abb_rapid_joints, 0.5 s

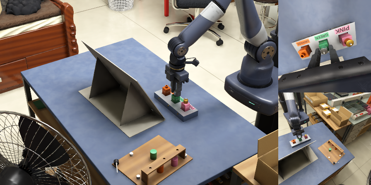R joints 17 33 98 0 49 169, 449 -122 84, 0 0 -100, 11 99 0, 27. Torso joints 432. Base. Camera 1508 997 1150, -50 -65 -57, -79 61 -1
MoveAbsJ [17.4,33.0,97.7,0.1,49.5,168.7], vmax, fine, tool0;
g_MoveTo 26.6;
Set_torso [432.3];
Set_base [0.0,0.0,0.0];

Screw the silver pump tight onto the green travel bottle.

MoveAbsJ [17.6,33.0,97.9,0.4,49.2,123.8], vmax, fine, tool0;
Set_base [0.0,-0.1,0.0];
